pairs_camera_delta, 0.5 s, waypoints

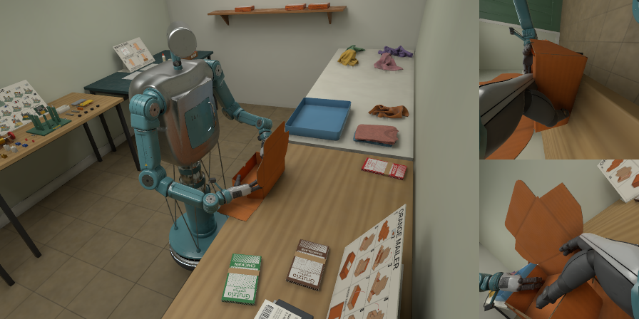R 50 84 1399, 42 -50 76, 90 8 -44, 96, tips 15 -12 123, 21 106 124, 5 106 126. L 181 26 1569, 61 79 10, 54 -50 68, 5, tips 16 -37 123, 22 -57 123, 4 -56 123. Base. Camera 1686, -9 -83 -55

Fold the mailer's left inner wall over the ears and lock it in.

R: position x=+1 y=+8 z=+5 rotation rx=+2.2 ry=-1.5 rz=+1.8 thumb thumb_x=+0 thumb_y=+0 thumb_z=+0 index index_x=+0 index_y=+0 index_z=+0 middle middle_x=-8 middle_y=-1 middle_z=-1 | L: position x=+0 y=+5 z=+3 rotation rx=+1.5 ry=-1.6 rz=+1.1 grip=+3 thumb thumb_x=+0 thumb_y=+2 thumb_z=+0 index index_x=+0 index_y=-1 index_z=+0 middle middle_x=+0 middle_y=-1 middle_z=+0 | base forward=+0 left=+0 turn_left=+0.0
